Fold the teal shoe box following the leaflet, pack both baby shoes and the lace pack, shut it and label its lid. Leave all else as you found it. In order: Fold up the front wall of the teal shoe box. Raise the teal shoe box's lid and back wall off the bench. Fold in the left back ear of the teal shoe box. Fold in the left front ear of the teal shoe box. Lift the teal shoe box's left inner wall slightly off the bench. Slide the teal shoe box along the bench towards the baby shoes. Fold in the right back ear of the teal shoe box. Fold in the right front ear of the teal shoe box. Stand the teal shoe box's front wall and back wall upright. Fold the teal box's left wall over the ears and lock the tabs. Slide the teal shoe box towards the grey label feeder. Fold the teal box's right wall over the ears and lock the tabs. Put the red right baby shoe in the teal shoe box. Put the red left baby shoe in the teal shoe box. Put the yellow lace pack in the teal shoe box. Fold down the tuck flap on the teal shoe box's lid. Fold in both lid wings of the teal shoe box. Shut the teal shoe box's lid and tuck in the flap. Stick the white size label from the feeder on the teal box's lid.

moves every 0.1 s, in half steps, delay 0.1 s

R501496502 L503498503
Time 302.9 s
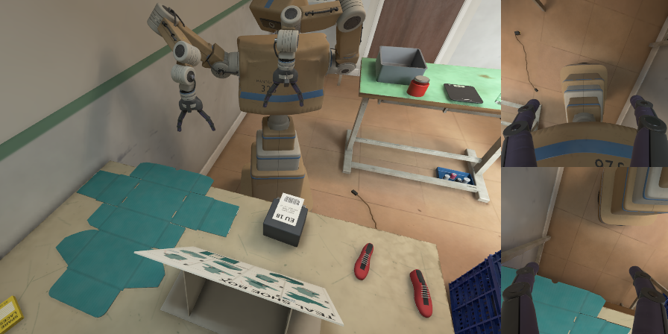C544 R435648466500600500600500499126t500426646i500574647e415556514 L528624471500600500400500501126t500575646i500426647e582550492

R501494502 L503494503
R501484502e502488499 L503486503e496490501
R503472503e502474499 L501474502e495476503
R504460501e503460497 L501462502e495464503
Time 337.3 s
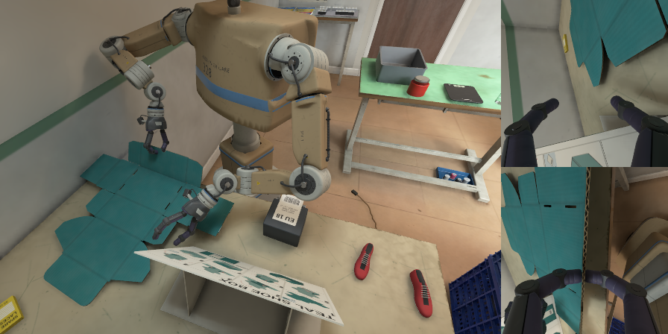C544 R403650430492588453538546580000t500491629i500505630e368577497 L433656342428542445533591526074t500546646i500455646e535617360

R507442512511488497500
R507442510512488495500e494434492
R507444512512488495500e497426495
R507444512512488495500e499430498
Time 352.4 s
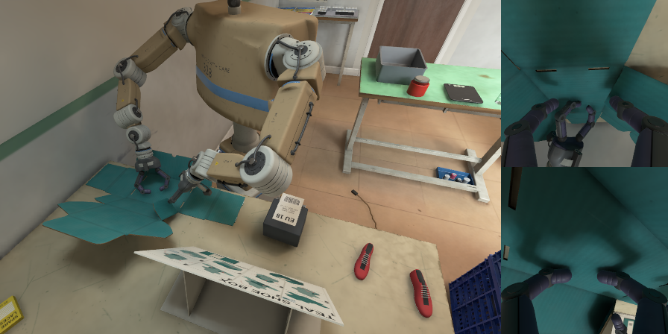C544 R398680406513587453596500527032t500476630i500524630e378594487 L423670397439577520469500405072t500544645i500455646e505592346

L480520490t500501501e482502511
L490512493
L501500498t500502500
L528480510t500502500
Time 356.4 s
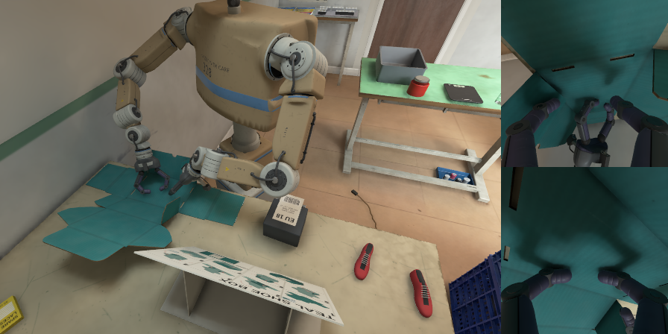C544 R398680405514587453596499527032t500476630i500525630e378594487 L425669405439577519456487411073t500545646i500456647e515615361

Ri500507505 L561444476429544515500i500497500e525464457
Rt500499501 L542466491454530509500i500499500
L515488498i500501500
Li500502500
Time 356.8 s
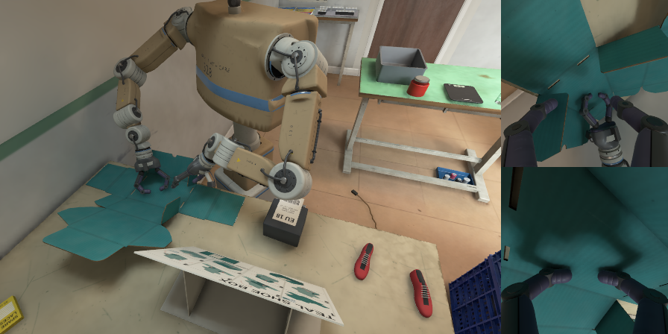C544 R398680405514587453596499527032t500476630i500525630e378594487 L434660400434575504440452436075t500545646i500453647e520609353

hold
hold
hold
Ri500506506
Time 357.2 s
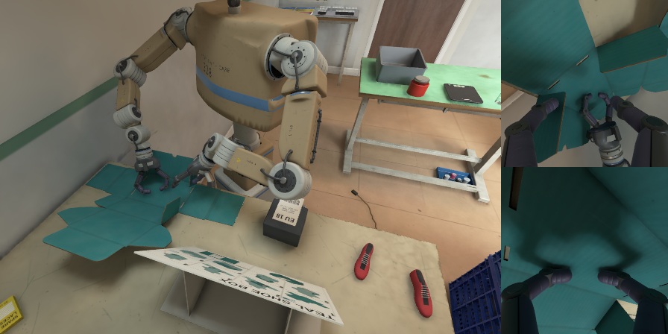C544 R398680405514587453596499527032t500476630i500525630e378594487 L433660400434575504440452436074t500545646i500455647e520608353

L504500501
hold
Rt500499501 L502498501
hold
L502498501t500499499i500502499
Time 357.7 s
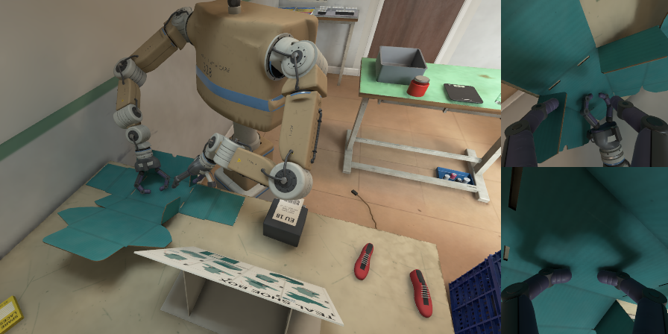C544 R398680406514587453596499527032t500475630i500524631e378594487 L434660400434575504440452436074t500545646i500455647e521609353

Ri500507505 L523498500509486492500t500493493i500512486
L552494501524466482500t500489487i500512485
L569492499532452476500t500489485i500511486
L574492495535446473500t500490494i500505500
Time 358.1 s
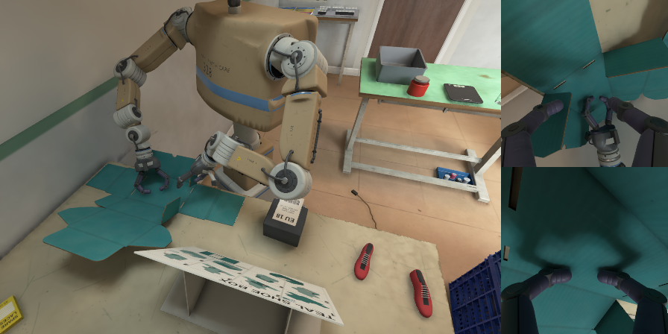C544 R398680406514587453596499527032t500476630i500524631e378594487 L438660400438579504445460427056t500538640i500465637e521609353

L573494492535444473500t500501501i500501498e440462485
L576494491536442469500t500503502e440430462
L581494488537442467500t500503498i500500496e458414452
L582494489537442467500t500497495i500498500e487416450
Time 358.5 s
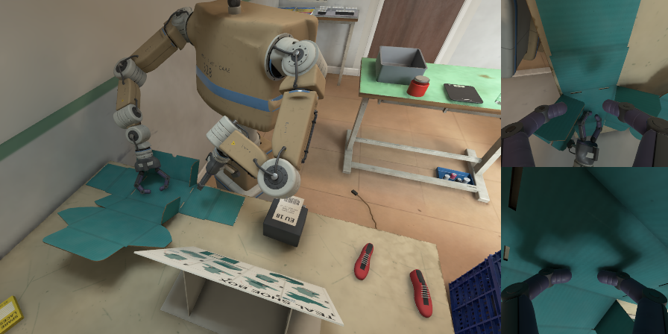C544 R398680406514587453596499527032t500476630i500524631e378594487 L454659399452588504473490404048t500534635i500469632e512603350

L578498489536438471500t500491496i500511496e507426454
L559504484532436476500t500499498i500500499e516434465
L540512476526430481500t500503501i500499499e518452474
L529516471522428483500t500503499i500495501e522472483
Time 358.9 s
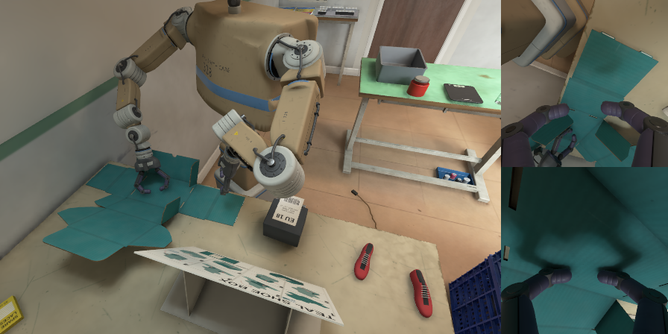C544 R398680405514587453596499527032t500476630i500524630e378594487 L469659396467594509516515402038t500529630i500474629e512588342

L526518468517428484500e526492491
L525518470517430484500t500499499e529500494
L525520470517428484500e533502493
L525520470517428486500e535500494
